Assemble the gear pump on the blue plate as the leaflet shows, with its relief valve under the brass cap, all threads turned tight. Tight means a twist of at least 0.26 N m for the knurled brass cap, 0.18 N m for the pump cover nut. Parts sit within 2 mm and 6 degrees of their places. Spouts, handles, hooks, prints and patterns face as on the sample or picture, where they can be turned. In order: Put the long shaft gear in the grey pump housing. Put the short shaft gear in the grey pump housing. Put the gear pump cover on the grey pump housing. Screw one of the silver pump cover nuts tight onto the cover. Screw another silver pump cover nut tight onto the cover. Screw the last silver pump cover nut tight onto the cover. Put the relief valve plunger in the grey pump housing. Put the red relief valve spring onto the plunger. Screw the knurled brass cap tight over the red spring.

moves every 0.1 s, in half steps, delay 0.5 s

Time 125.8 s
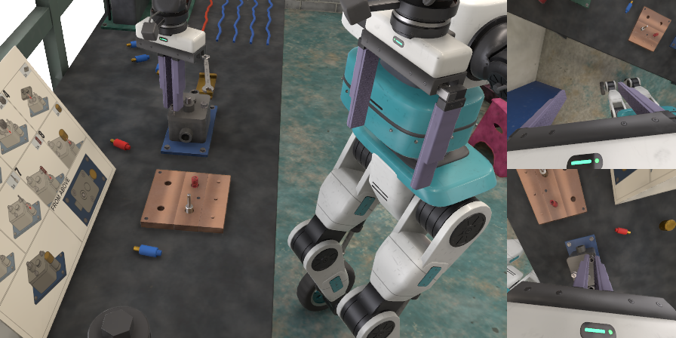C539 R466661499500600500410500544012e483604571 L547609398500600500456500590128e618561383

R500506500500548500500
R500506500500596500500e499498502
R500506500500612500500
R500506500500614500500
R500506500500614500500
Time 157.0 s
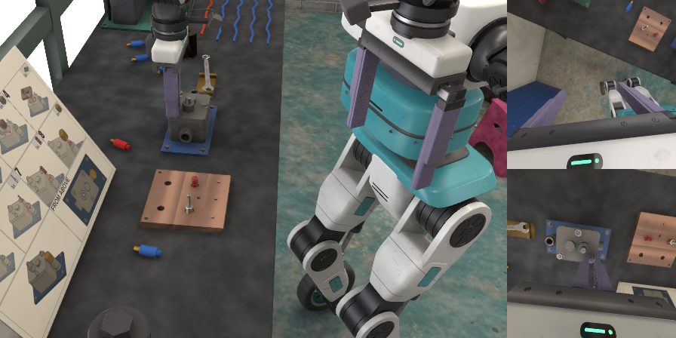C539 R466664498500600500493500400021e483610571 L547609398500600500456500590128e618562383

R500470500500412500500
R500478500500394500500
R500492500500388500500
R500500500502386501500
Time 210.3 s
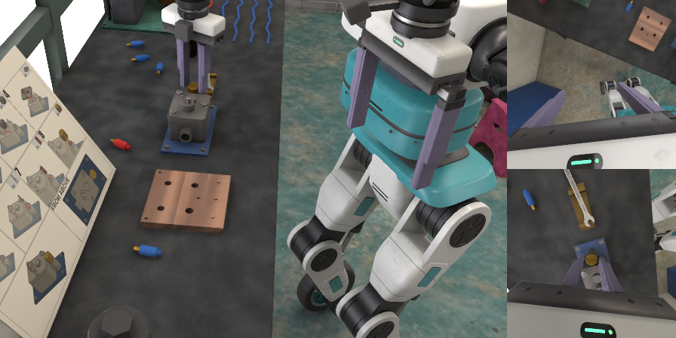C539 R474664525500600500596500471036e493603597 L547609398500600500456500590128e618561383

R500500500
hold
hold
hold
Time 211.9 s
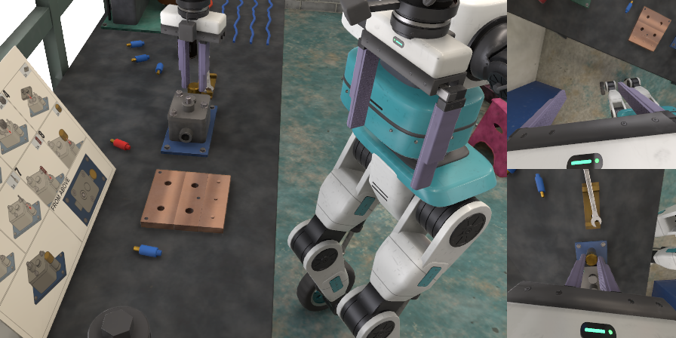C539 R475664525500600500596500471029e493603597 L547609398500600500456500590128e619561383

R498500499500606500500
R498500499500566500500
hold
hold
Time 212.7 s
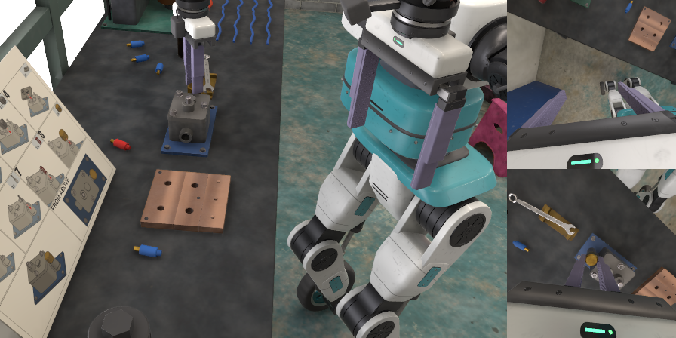C539 R475664525500600500539500408029e493603597 L547609398500600500456500590128e619561383

R498500499500606500500
R498500499500566500500
hold
R500500500500504500500
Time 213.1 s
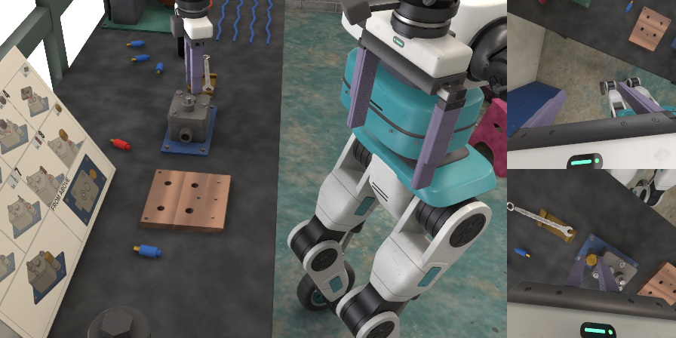C539 R475664525500600500515500401029e493603597 L547609398500600500456500590128e619561383

hold
hold
R498500499500536500500
R498500499500574500500
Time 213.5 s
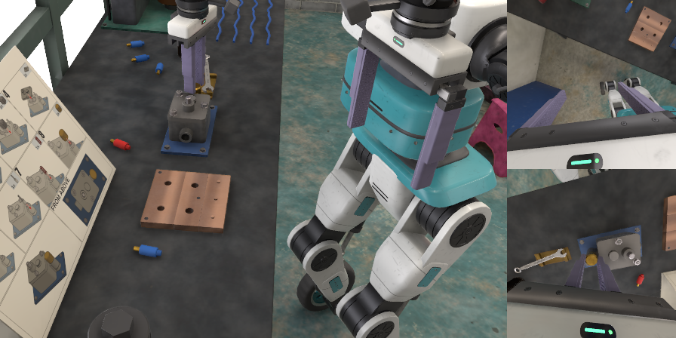C539 R475664525500600500455500411029e493603597 L547609398500600500456500590128e618561383

R498500499500586500500e501494498
R500500500500588500500
R500500500500588500500
R498500499500582500500
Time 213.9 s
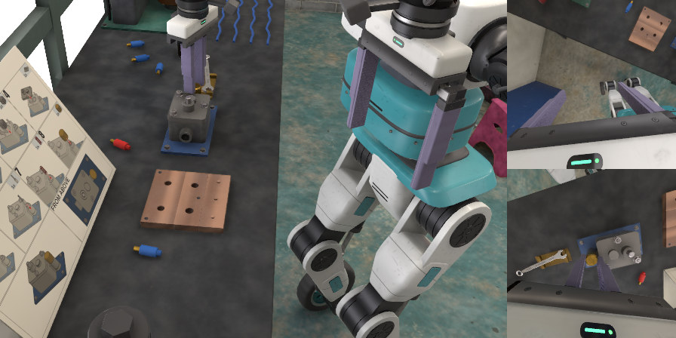C539 R475664525500600500451500413029e493603597 L547609398500600500456500590128e618561383

R498500499500552500500
R498500499500522500500
hold
hold
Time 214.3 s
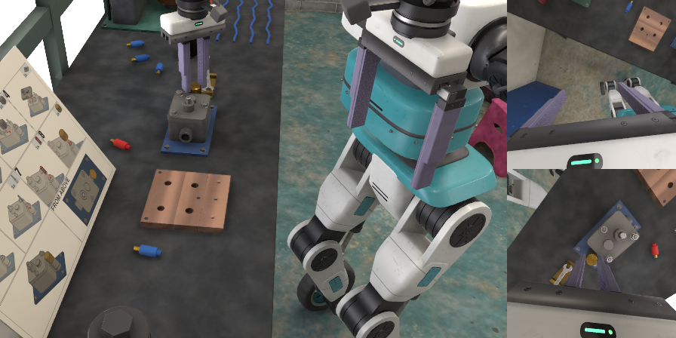C539 R475664525500600500408500461029e493603598 L547609398500600500456500590128e618561383

R498500499500504500510
R498500499500504500508
hold
hold
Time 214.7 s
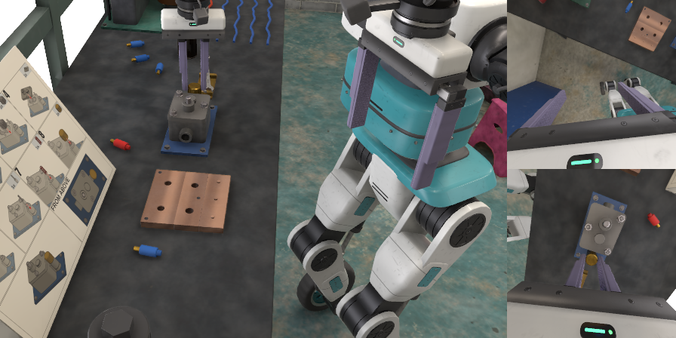C539 R475664525500600500401500489029e493603597 L547609398500600500456500590128e618561383

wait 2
R502494501
R502484501
R502466501500500500540
R503444503500496500540
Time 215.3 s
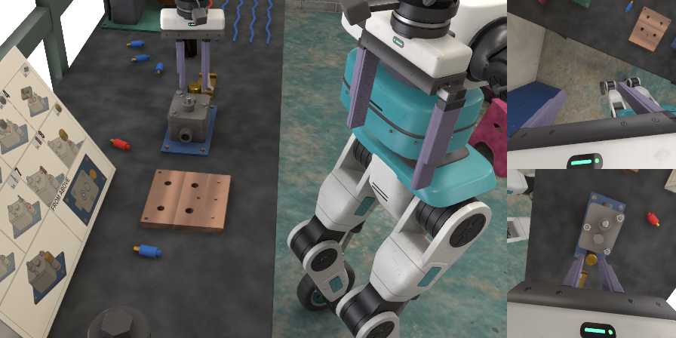C539 R474664525500600500400500490037e493603597 L547609398500600500456500590128e618561383

R513432514500492500540
R528428533500490500540
R544438550500488500540e532478542
R557456563500488500522
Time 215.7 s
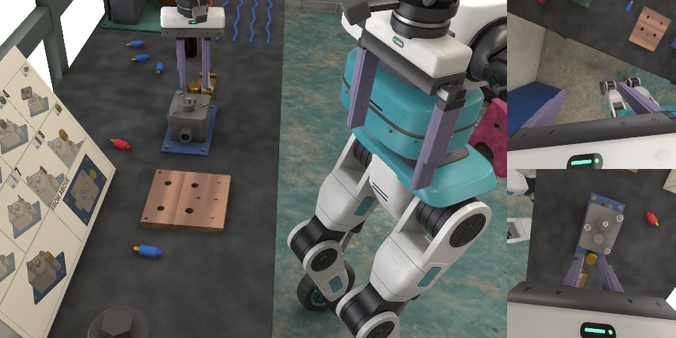C539 R474662525500600500400500491037e493601597 L547609398500600500456500590128e618561383

R559470566502490501500
R553478558502490499500
R540486544501492498500
R526492528501494498500
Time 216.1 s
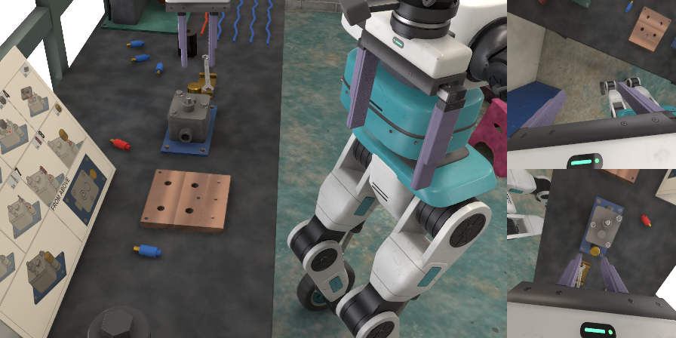C539 R479647530500600499401500485069e497597603 L547609398500600500456500590128e618561383

R514496516
hold
hold
hold
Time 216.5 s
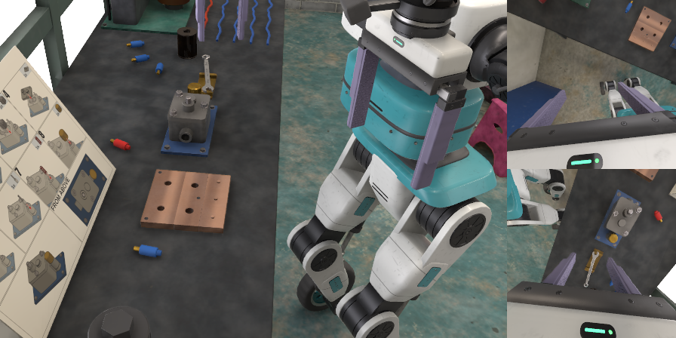C539 R491640543499600500403499477080e507597614 L547609398500600500456500590128e618561383

R500500500
hold
hold
hold
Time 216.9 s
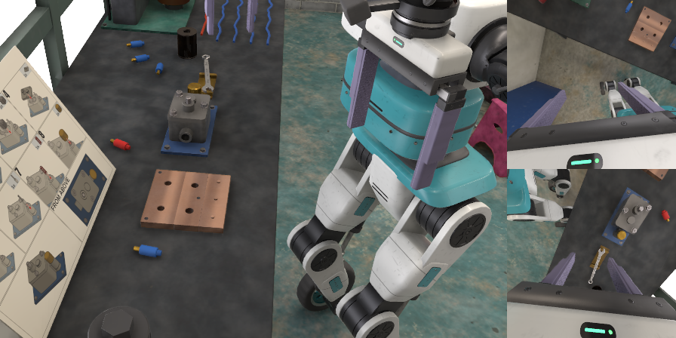C539 R493640546499600500403499475080e509598615 L547609398500600500456500590128e618561383

hold
hold
hold
hold
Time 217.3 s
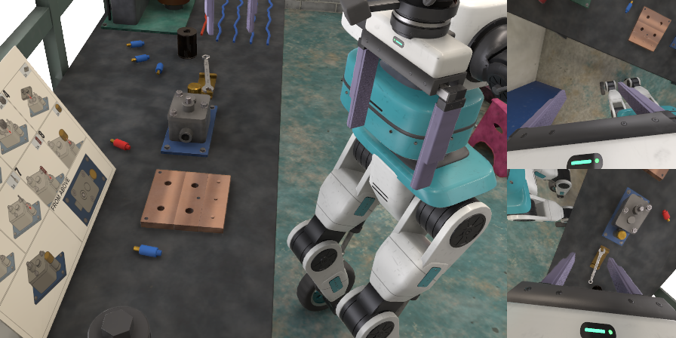C539 R493640546500600500403500475080e508598615 L547609398500600500456500590128e618561383

hold
hold
hold
hold
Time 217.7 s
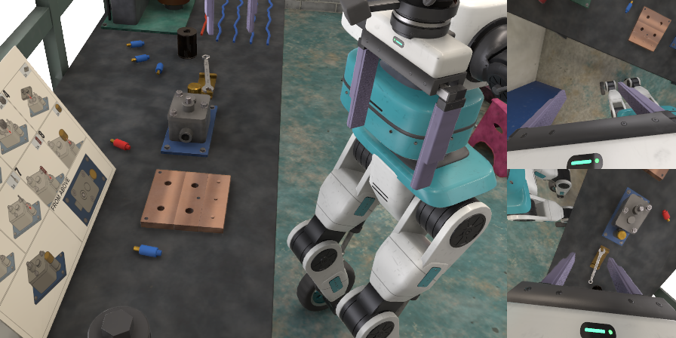C539 R493640546500600500403500475080e508598615 L547609398500600500456500590128e618561383

done
